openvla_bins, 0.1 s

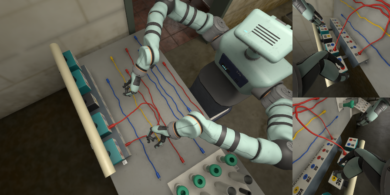R -100 -35 720, -71 21 67, 6 97 -23, 12, tips 13 22 105, 13 57 105, 5 37 62. L 27 189 638, -33 84 44, 82 48 -31, 11, tips 13 -22 104, 13 -57 105, 5 -36 63. Base. Camera 912, -2 -34 -94

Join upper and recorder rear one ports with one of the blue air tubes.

121 120 133 128 131 141 37 128 128 128 128 128 128 128 128 128 130 136 127 128 122 115 36 128 128 128 128 128 128 128 128 128 128 128 128
